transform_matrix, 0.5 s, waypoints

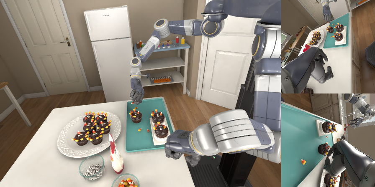R 547 -74 78, 50 27 -82, -48 88 0, 1, tips 18 34 106, 18 57 108, 6 44 68, -10 42 60, -21 40 55. L 391 353 147, 1 0 -100, -58 81 0, 9, tips 18 -30 106, 18 -65 108, 7 -43 74, -10 -40 66, -22 -39 59. Base. Camera 495 651 575, 1 -86 -52, -99 5 -10
right matrix: -0.722 -0.483 0.495 0.547 -0.397 0.876 0.275 -0.074 -0.567 0.002 -0.824 0.078; gripper: 0.001; thumb: 0.018 0.034 0.106; index: 0.018 0.057 0.108; middle: 0.006 0.044 0.068; ring: -0.010 0.042 0.060; little: -0.021 0.040 0.055
left matrix: -0.814 -0.580 0.006 0.391 -0.580 0.814 0.001 0.353 -0.005 -0.003 -1.000 0.147; gripper: 0.009; thumb: 0.018 -0.030 0.106; index: 0.018 -0.065 0.108; middle: 0.007 -0.043 0.074; ring: -0.010 -0.040 0.066; little: -0.022 -0.039 0.059
base: 0.000 0.000 0.000

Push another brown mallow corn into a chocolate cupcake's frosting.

right matrix: -0.913 0.037 0.406 0.527 0.078 0.994 0.083 -0.037 -0.401 0.107 -0.910 0.131; thumb: 0.018 0.038 0.105; index: 0.019 0.054 0.107; little: -0.021 0.040 0.054
left matrix: -0.814 -0.581 0.006 0.391 -0.581 0.814 0.000 0.353 -0.005 -0.003 -1.000 0.147; index: 0.017 -0.064 0.108; little: -0.021 -0.039 0.059
